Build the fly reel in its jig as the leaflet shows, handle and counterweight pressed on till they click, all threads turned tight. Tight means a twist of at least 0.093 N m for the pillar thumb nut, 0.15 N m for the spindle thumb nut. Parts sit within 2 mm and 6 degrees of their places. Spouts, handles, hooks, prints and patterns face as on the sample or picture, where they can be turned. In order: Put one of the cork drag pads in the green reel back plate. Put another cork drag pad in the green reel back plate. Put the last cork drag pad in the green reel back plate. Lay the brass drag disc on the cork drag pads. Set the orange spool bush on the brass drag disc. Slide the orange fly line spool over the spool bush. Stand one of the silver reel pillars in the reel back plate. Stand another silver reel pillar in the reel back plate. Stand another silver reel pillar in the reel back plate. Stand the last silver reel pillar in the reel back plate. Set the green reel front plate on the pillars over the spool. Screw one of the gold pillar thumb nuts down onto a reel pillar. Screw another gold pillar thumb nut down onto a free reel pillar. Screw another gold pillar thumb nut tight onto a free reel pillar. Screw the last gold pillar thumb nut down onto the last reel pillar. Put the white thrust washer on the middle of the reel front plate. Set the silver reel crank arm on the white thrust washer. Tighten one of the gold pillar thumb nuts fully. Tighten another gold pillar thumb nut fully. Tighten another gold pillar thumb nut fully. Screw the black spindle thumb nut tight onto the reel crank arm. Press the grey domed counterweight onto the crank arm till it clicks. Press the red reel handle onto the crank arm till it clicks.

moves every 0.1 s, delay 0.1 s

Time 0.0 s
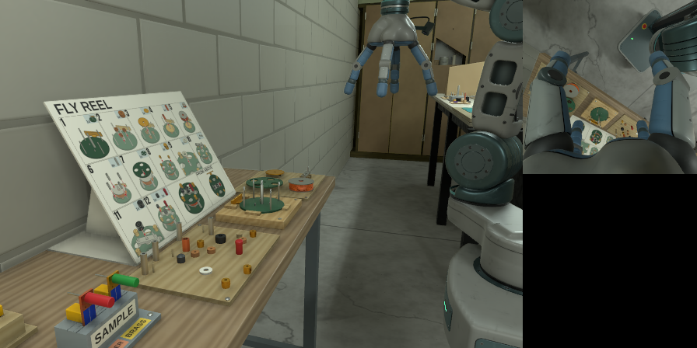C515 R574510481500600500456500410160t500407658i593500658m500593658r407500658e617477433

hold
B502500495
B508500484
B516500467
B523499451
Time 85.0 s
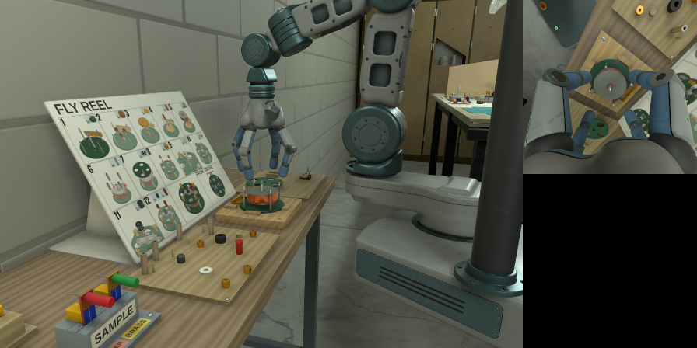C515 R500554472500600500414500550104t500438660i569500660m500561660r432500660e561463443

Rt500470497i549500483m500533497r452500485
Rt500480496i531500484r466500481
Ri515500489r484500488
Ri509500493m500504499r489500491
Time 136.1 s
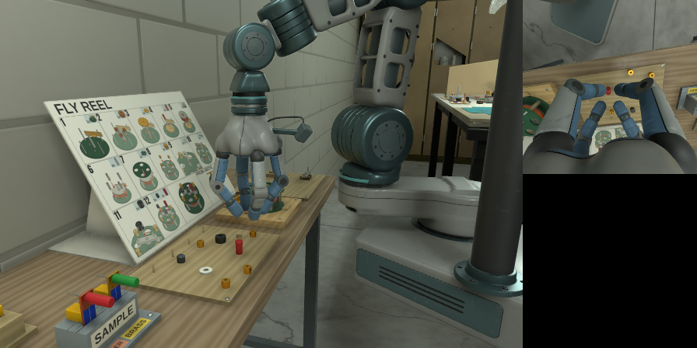C515 R495558406500600501406500465020t500480657i521500656m500519656r480500656e556464430

R498519470499487500500t500498501i501500501m500502501r498500501
R499519481499492500500
R500516490499496500500
R500510496
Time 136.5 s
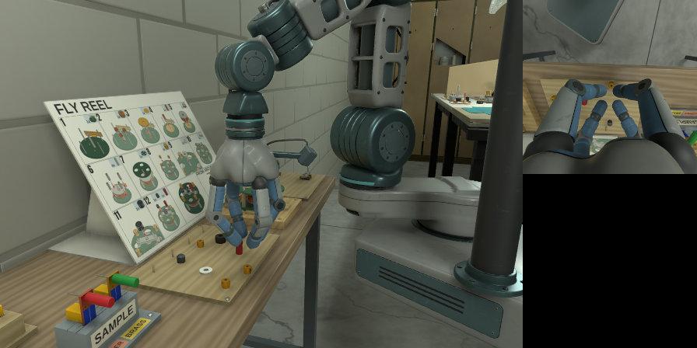C515 R494566396500600500412500453022t500479657i521500657m500520657r479500657e549463424

hold
R500500501
hold
hold
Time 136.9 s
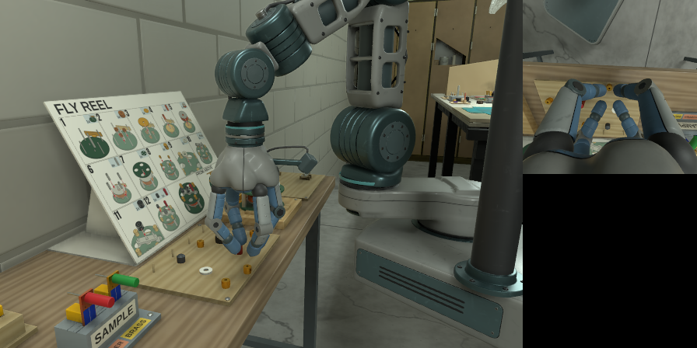C515 R494567396500600500412500452023t500479657i521500657m500521657r479500657e549463424

hold
R500506500
R500514500
R500520501
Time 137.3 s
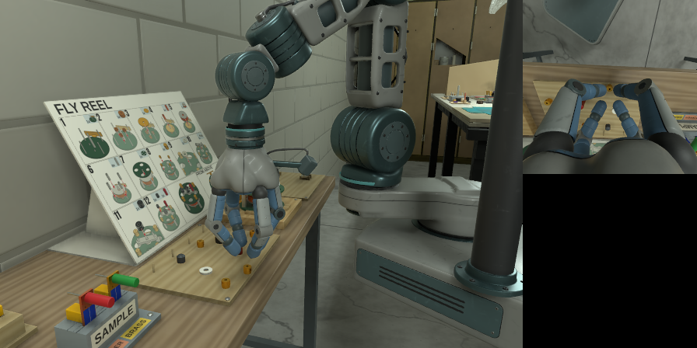C515 R494569396500600500412500452023t500479657i521500657m500521657r479500657e547463423

R500521501
R501517501
R500511500
R500505500
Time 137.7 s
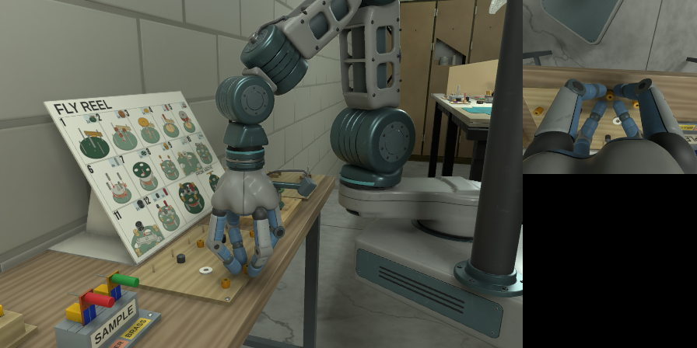C515 R494577396500600500412500452023t500479657i521500657m500521657r479500657e542464421

hold
hold
Rt500505500i496500500m500496500r504500500
R501501500
Rt500505500
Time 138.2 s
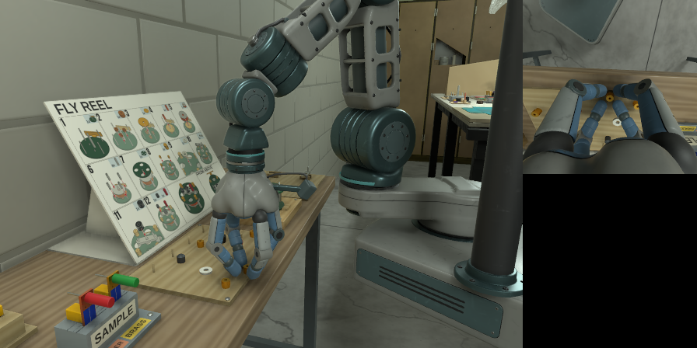C515 R494577396500600500412499453017t500482658i519500657m500519657r481500657e542464421

Rt500505500i496500501m500496501r504500501
Rt500505500i496500501m500496501r504500501
Rt500500499i495500500m500496500
Ri494500500m500494500r505500500
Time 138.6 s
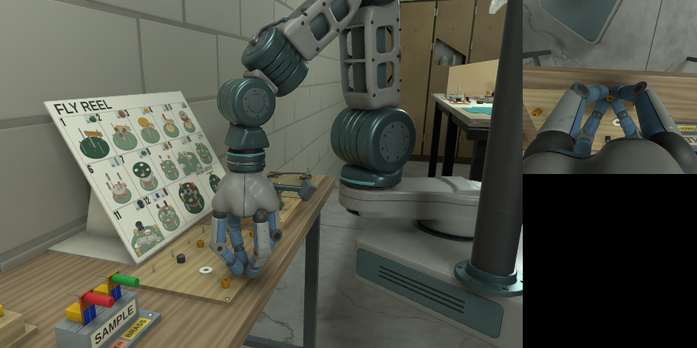C515 R494576396500600500412499453012t500484659i516500658m500515658r485500658e543464421

Rt500504499i497500499m500498499r502500499
Rt500507498i493500496m500494497r506500497
Rt500510497i489500493m500489494r511500494
Rt500510495i486500492m500487492r513500492
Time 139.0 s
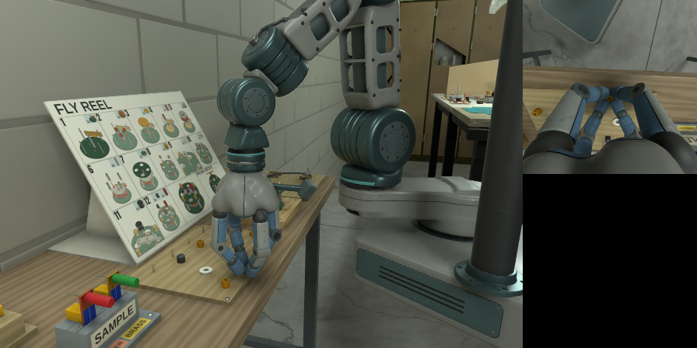C515 R494576396500600500412500453009t500486658i514500658m500514658r486500657e543464421

Ri487500493m500487493r513500493
R500499500i488500494r512500494
R500494500t500508496i489500494m500488494
R500484503500498500500
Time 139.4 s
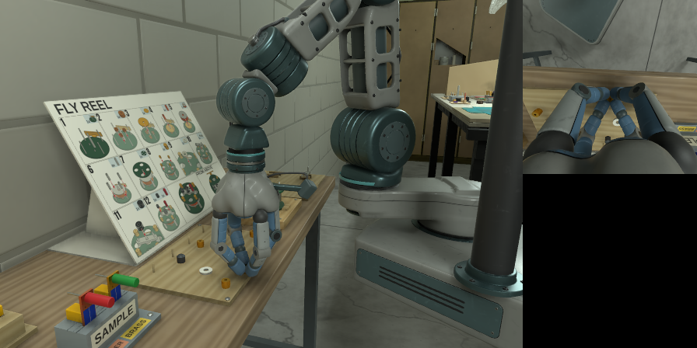C515 R494576396500600500412500452008t500487657i513500657m500514657r486500657e543464422

R501473509500496500500
R503468519500492500500
R505469530500487500500
R506475538500484500500
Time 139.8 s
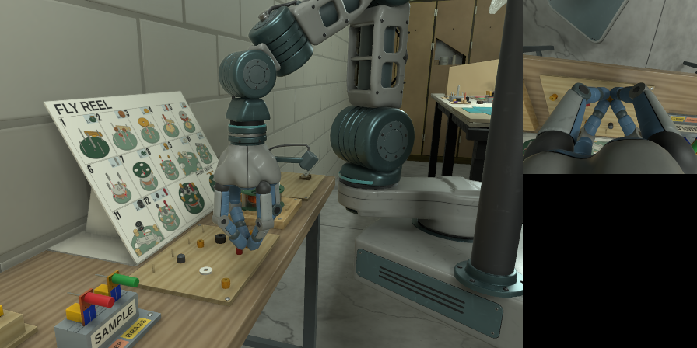C515 R495564404500600500418499442008t500487657i513500657m500514657r486500657e553463430

R507481541501483500500i489501494r512501494
R507487541501482499500i489501494r512501494
R507492540500482499500t500509496i489502494r512502494
R506495541500483500500i489502494r512502494
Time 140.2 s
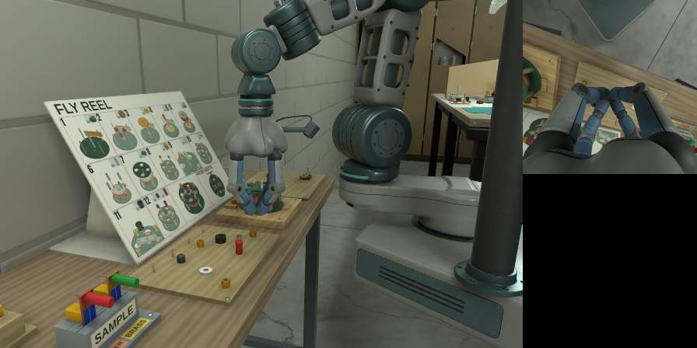C515 R498557421500600499436500423008t500487657i513500657m500514657r486500657e562464439

R506498541501483500500i489502494r512502494
R507499540501482500500t500509495i489502494r511502494
R507500540500482500500i489502494r511502494
R507500541500483500500i489502494r511502494
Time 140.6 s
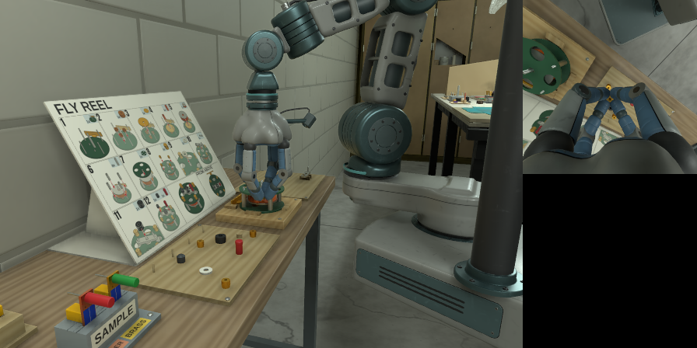C515 R501557438500600499458499409008t500487657i513500657m500514657r486500657e568464445

R506500541501483500500i489502494r511502494
R506500539501482500500i489502494r511502494
R506500538501483500500i489503494r511503494
R505500532500486500500i489503494r511503494
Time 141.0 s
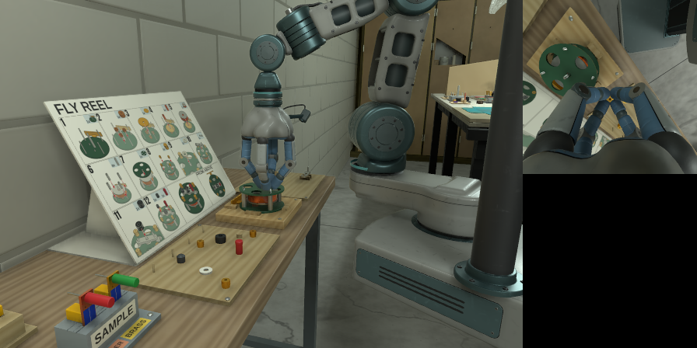C515 R504557455500600500482500402008t500487657i513500657m500514657r486500657e571464450

R503500523500490500500i489503494r511503494
R502500513501495500500i489503494r511503494
R501500505501498500500i489503494r511503494
Ri489503494r511503494
